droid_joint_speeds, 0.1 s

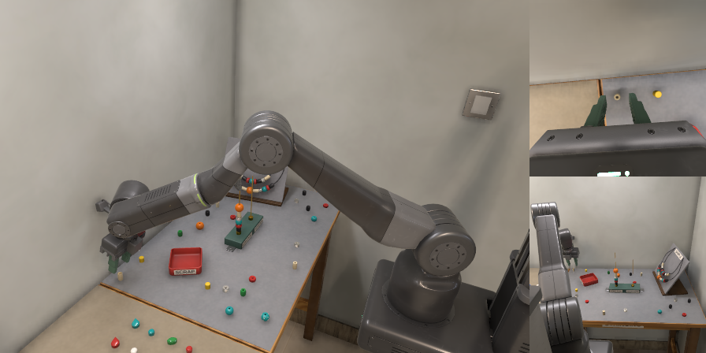R joints -22 69 47 -9 48 27, 793 198 57, 30 0 -95, 0 -100 0, 38. Torso joints 443. Base. Camera 162 775 748, 33 -82 -47, -91 -40 5

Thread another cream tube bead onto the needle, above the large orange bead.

[0.00, 0.01, -0.01, 0.00, 0.00, 0.00, 0.66, 0.000, 0.000, 0.000, 0.00]
